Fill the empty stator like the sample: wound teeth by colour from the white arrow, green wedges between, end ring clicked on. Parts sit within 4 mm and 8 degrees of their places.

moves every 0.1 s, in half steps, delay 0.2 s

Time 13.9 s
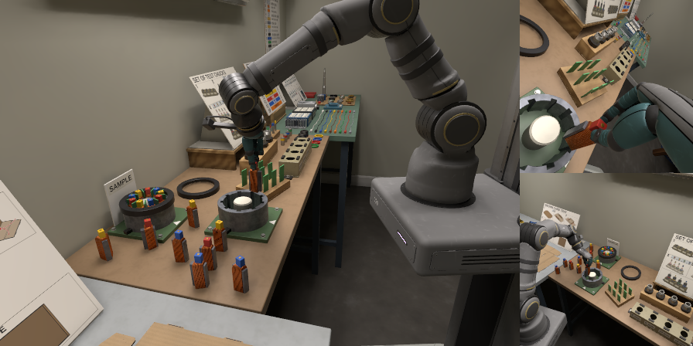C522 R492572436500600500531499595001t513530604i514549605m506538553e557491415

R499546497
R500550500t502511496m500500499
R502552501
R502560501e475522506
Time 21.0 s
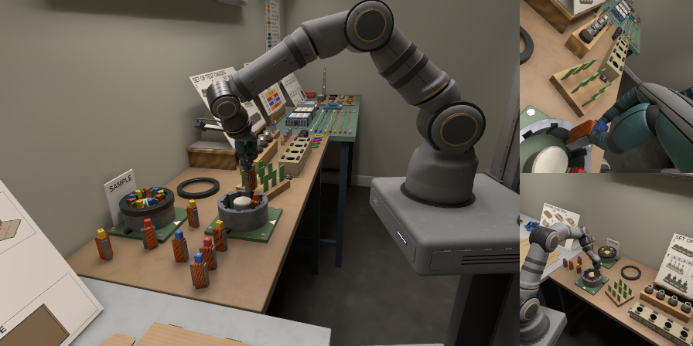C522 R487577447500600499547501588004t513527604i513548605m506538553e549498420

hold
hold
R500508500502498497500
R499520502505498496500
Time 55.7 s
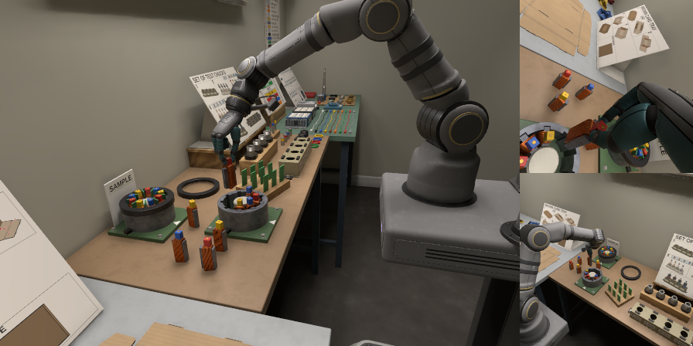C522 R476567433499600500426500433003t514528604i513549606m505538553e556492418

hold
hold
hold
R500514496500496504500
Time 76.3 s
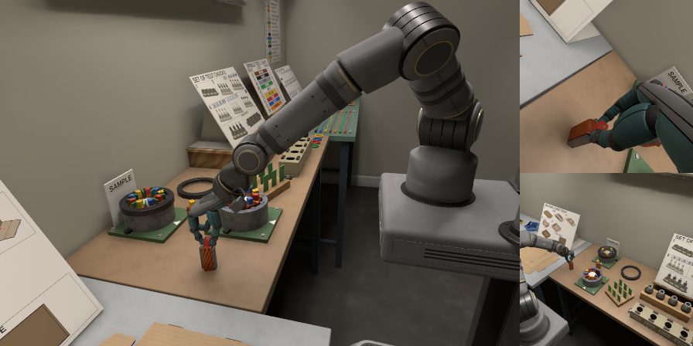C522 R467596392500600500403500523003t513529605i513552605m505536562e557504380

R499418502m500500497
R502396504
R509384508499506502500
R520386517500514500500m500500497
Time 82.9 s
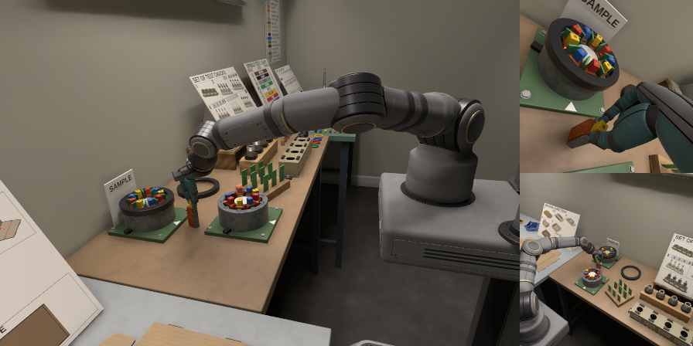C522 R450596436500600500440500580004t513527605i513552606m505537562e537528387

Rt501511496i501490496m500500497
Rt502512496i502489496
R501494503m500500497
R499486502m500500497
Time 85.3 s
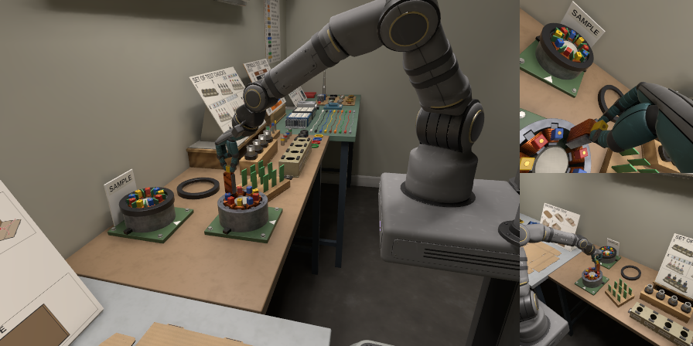C522 R475576444500600500421500561003t513529604i513550605m506538553e558494395

R501530503
R499540502
R499548502
R500554500
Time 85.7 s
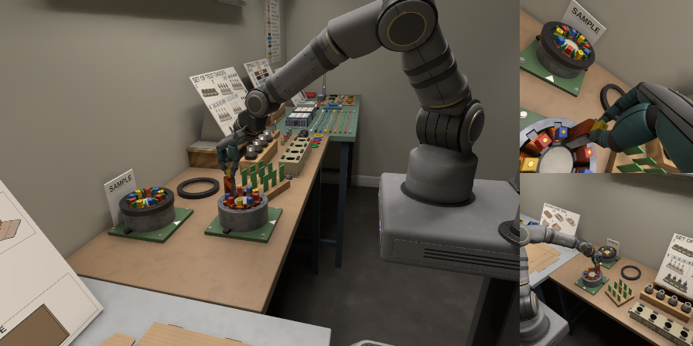C522 R475580444498600499421499561003t513529604i513550605m506538553e557495396

R502552501
R502544501
R502534501
R500520500
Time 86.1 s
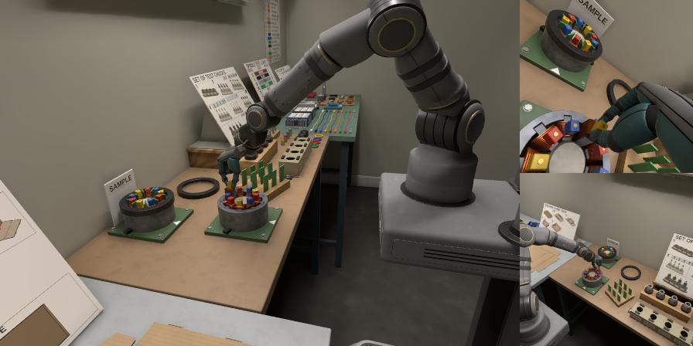C522 R475589444498600499421499561003t513529604i513550605m506538553e552498398

hold
hold
hold
Rt501506498i501495498
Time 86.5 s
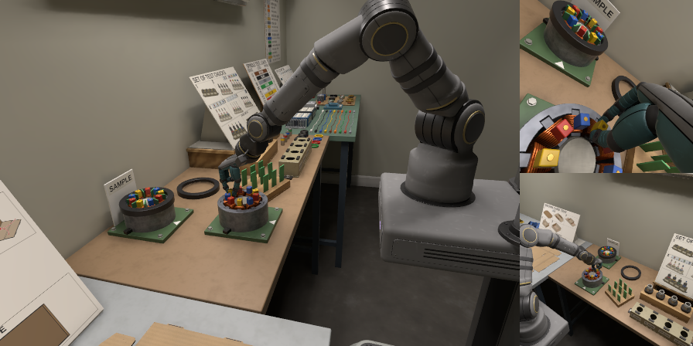C522 R475593444498600499421499561003t513529604i513550605m506538553e551498398

R501494503t501500500i500499500
R501476505t500499500i500501500
R506454510499502502500t500498500i500501500
R518438536495502504500t500498500i500502500
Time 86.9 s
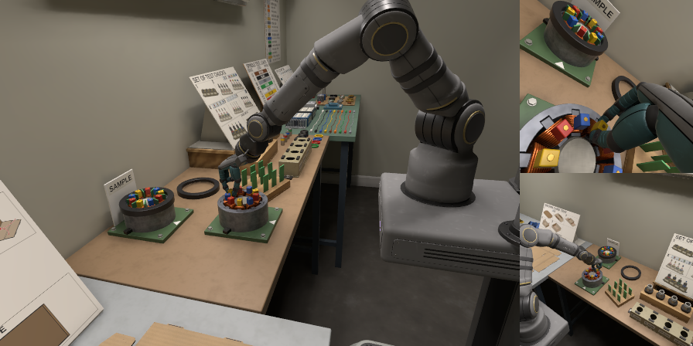C522 R475592444498600499421499561005t514527605i513552605m506538553e552498398

R536436565491504507500t500497500i500503500e540454549
R552456600488506509500t500495500i500504500m500501503e543450593
R563478621487506511500t499496500i499504500m500498506e545458617
R571492632486506512500m500498506e547468630
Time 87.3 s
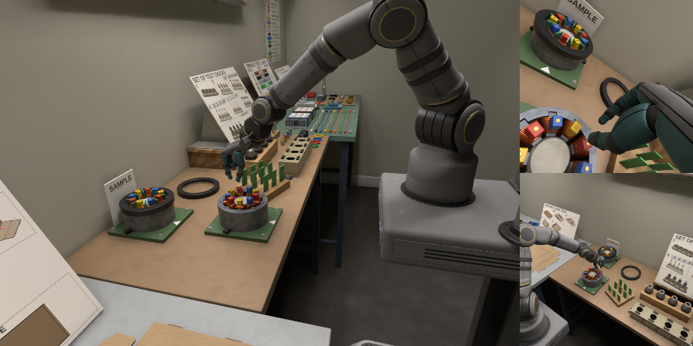C522 R478583450495600496422499563008t513525605i513554605m506538553e556493402

R573496636486506512500e550480624
R574496639487506513500e546492611
R574498641487508513500m500500502
R574504639487508513500
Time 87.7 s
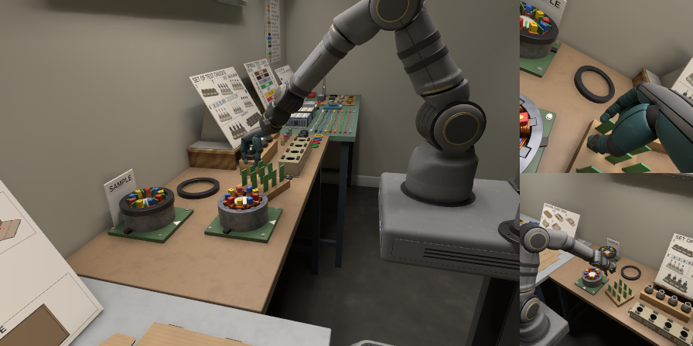C522 R489582471488599488425499566012t513522605i513557605m506536559e563487421

R570512629487506513500m500500502
R552528600489504510500m500500502
R534542564
R517540531496502502500m500501501
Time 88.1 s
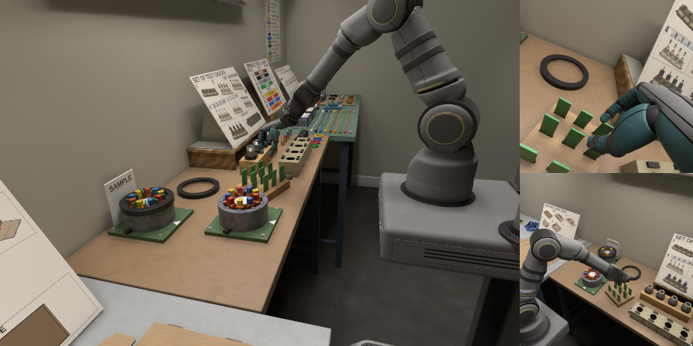C522 R501583493480596481427498569012t513522605i512557605m506536561e568489436

hold
hold
R500502500
hold
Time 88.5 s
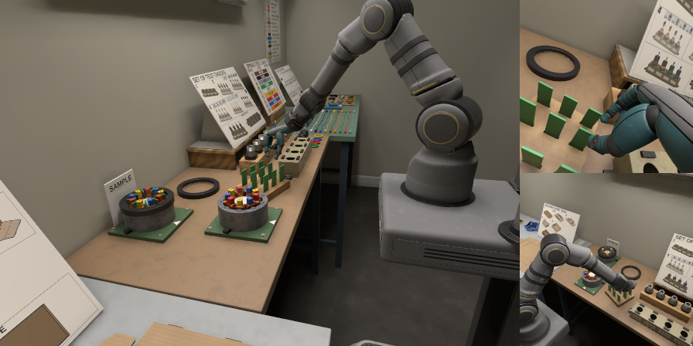C522 R504588499478595479428498569013t513522605i512557605m506536562e567493443

hold
R497514501t500505500i500495500
R495526501500502500500t500506500
R495534501i500494500
R496530500t500505500i501494500
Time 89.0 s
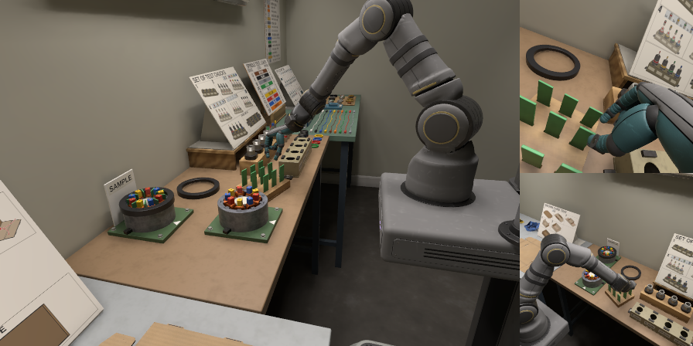C522 R504589499478595479428498570010t513524605i512555606m506537562e567493443

R500520500t500505500i501494500
R500510500t500505500i501494500
Rt500505500i501494500
Rt500505500i501494500
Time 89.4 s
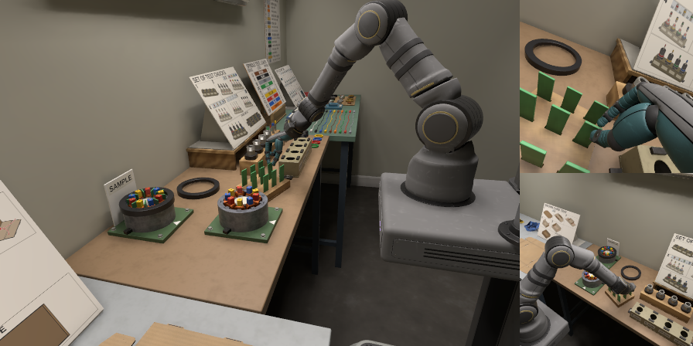C522 R504594499478595480429498570000t513530605i513548606m506537562e565495446

Ri500496499
Rt500505498i500495498
Rt501509496i501492496m500500497
hold
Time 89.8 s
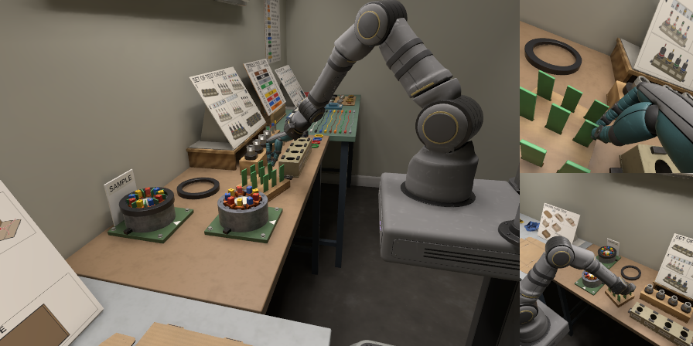C522 R504594499478595480429498570000t513533605i514545606m506537562e565495446

R500494500t501509497i502491497
R500486500m500500497
R500468500
R500448500
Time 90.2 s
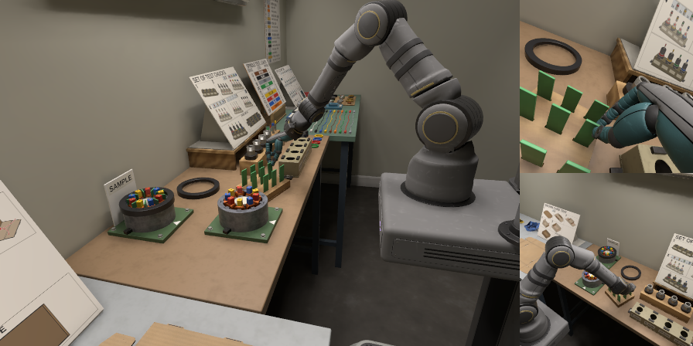C522 R504594499478595480429498570000t513534604i514545605m506537559e565495446

R499422502m500500497
R498404499
R493392489501494498500
R486392476501484498500m500500498
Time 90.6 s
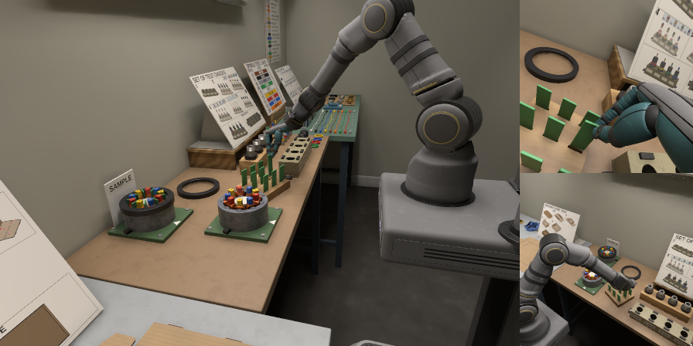C522 R504585499478595480429498570000t513534604i515544606m506537556e567492443

R470416448500464500500
R453448421500444500500
R442478401500430500500
R437492391500422500500
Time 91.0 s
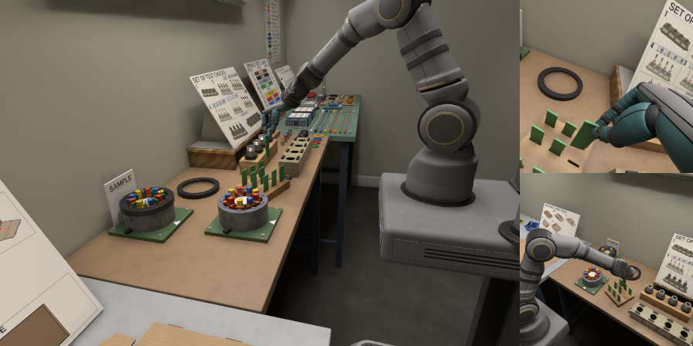C522 R501569494480596478421498561000t513534604i515544606m506537554e571487435

R436498388500422500500
R434500387500420500500
R434500387498422499500
R436500388498422499500
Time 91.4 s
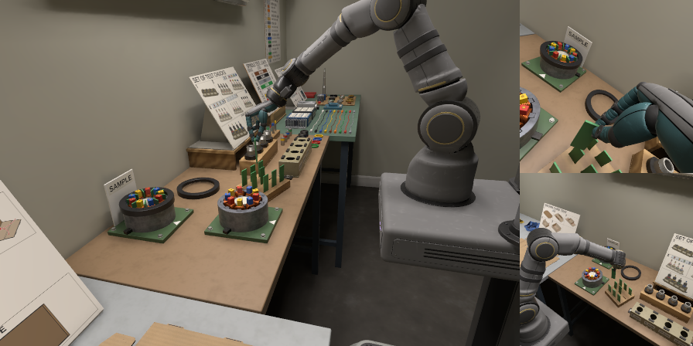C522 R491567475492596472402498522000t513534604i515544606m506537553e569488435

R438500392497426501500
R444504402499432502500t502509497m500501499
R456518425499448502500
R471532450500466500500
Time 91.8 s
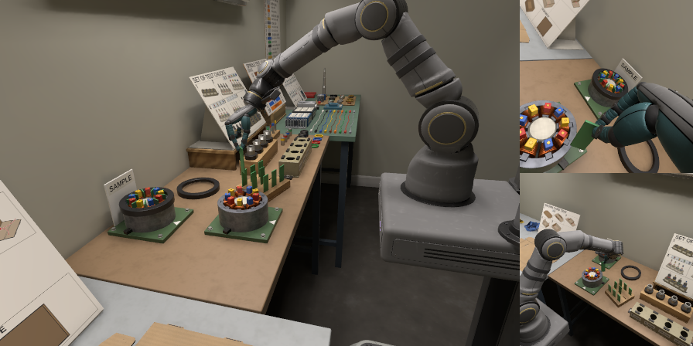C522 R479567455507596472404499473000t513534604i515544606m506537553e560494436

R486530476500482500500
hold
hold
hold
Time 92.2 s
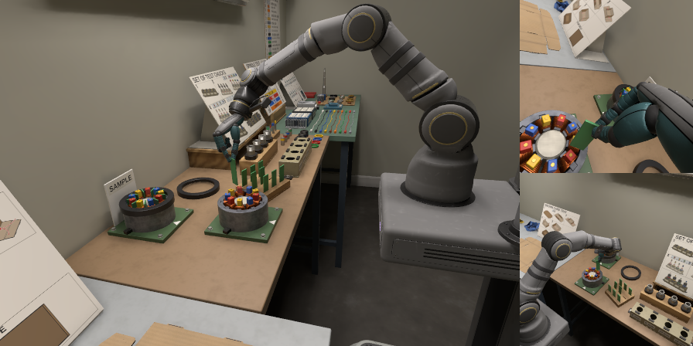C522 R476571448511596473409499458000t513534605i515544606m506538552e555498437

R503502502496510502500e504494493
R505508503494516506500
R505522503
R503536502498508503500
